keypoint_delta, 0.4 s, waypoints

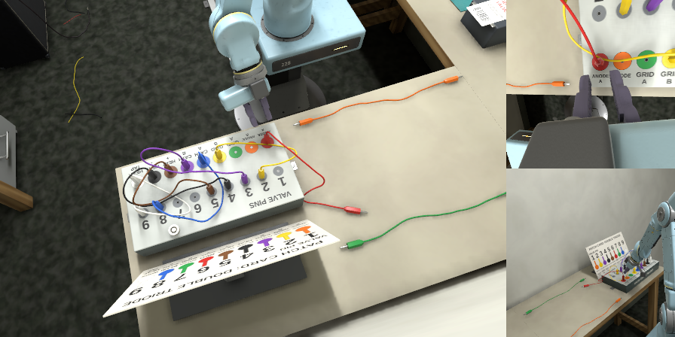R -16 643 425, 28 84 -46, -90 6 -43, 24. Camera 780, -6 91 42, 100 7 0

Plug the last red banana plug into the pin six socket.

R526463467529470479530504515
